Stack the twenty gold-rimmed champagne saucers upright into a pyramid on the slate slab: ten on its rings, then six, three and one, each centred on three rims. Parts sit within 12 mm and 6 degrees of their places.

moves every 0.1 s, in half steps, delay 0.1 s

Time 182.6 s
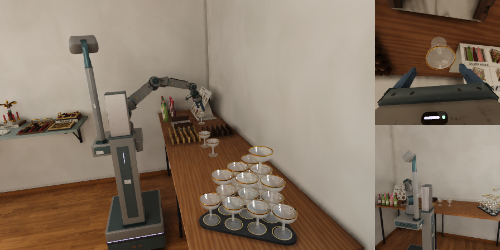C518 R526643803532594512464500593110e429570761

R501510504
R500502500
hold
hold
R498514502
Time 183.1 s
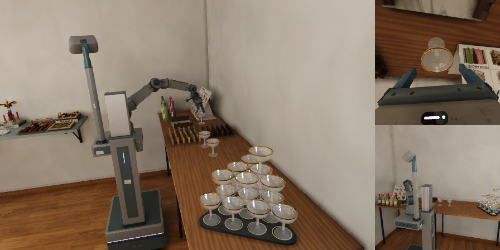C518 R527646805532594513464499593110e429573762

R495530503
R495540503
R498538502
R500528500
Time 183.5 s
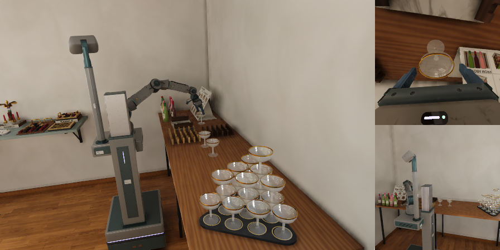C518 R526653805532594513464499593110e430575763

R500516500500500500473
hold
R500498498
hold
